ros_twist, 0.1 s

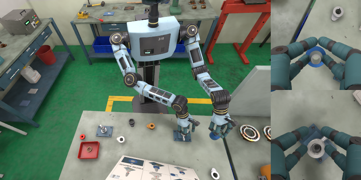R 615 105 116, 39 28 -88, 58 -82 0, 18, tips 19 -18 130, 19 16 129, -19 23 131, -19 -23 131. L 673 248 178, 52 12 -84, 22 -98 0, 0, tips 19 11 128, 19 -5 127, -19 -17 131, -19 18 131. Base. Camera 870 -186 923, -61 2 -79, 13 99 -7

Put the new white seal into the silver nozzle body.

right_twist: {linear: {x: -0.001, y: -0.014, z: 0.000}, angular: {x: 0.00, y: 0.00, z: 0.00}}
right_gripper: {position: 0.017}
right_thumb: {thumb_x: 0.000, thumb_y: 0.000, thumb_z: 0.000}
right_index: {index_x: 0.000, index_y: 0.000, index_z: 0.000}
right_middle: {middle_x: 0.000, middle_y: 0.000, middle_z: 0.000}
right_ring: {ring_x: 0.000, ring_y: 0.000, ring_z: 0.000}
left_twist: {linear: {x: 0.000, y: 0.000, z: 0.000}, angular: {x: 0.00, y: 0.00, z: 0.00}}
left_gripper: {position: 0.000}
left_thumb: {thumb_x: 0.000, thumb_y: 0.000, thumb_z: 0.000}
left_index: {index_x: 0.000, index_y: 0.000, index_z: 0.000}
left_middle: {middle_x: 0.000, middle_y: 0.000, middle_z: 0.000}
left_ring: {ring_x: 0.000, ring_y: 0.000, ring_z: 0.000}
cmd_vel: {linear: {x: 0.000, y: 0.000}, angular: {z: 0.00}}
